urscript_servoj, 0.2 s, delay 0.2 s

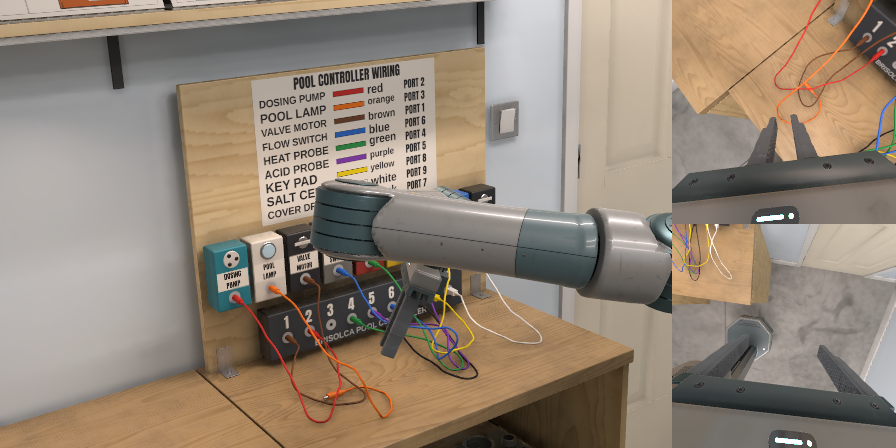R joints -10 135 43 92 -41 109 -147, 423 -377 561, 0 0 -100, 0 -100 0, 128. L joints 112 59 -118 128 74 -90 127, 524 393 138, 22 34 -91, 85 -53 0, 26. Torso joints 662. Base. Camera -643 1184 783, 82 -49 -29, -53 -85 -5
servoj([-0.1660, 2.3588, 0.7462, 1.6086, -0.7193, 1.8990, -2.5737]) # right
rq_move(0) # right
servoj([1.9542, 1.0245, -2.0609, 2.2407, 1.2841, -1.5723, 2.2134]) # left
rq_move(203) # left
set_torso([0.662])
set_base([0.000, 0.000, 0.0000])

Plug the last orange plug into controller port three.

servoj([-0.1650, 2.3591, 0.7465, 1.6077, -0.7184, 1.9003, -2.5737]) # right
servoj([1.8684, 0.8487, -2.0272, 1.8781, 1.4460, -1.4992, 2.3009]) # left
set_base([0.000, 0.000, 0.0001])
